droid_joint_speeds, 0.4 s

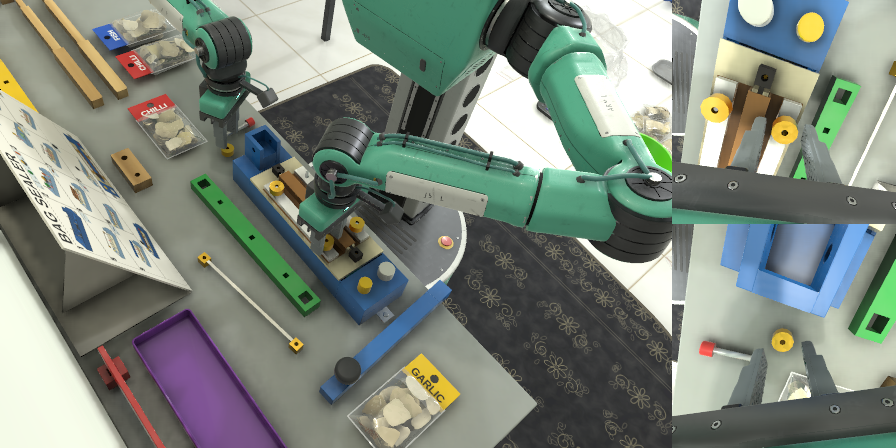R joints 76 38 -82 120 80 -94 148, 472 -117 57, 0 0 -100, 92 39 0, 36. L joints 99 46 -103 114 93 -82 -21, 524 195 94, -1 0 -100, 100 3 -1, 37. Torso joints 530. Base. Camera 966 497 854, -50 -33 -80, -68 72 13

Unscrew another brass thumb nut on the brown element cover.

[0.00, 0.00, 0.00, 0.00, 0.00, 0.00, 0.00, 0.67, -0.02, 0.01, 0.03, 0.00, 0.00, -0.01, -2.24, 0.67, 0.000, 0.000, 0.000, 0.000]
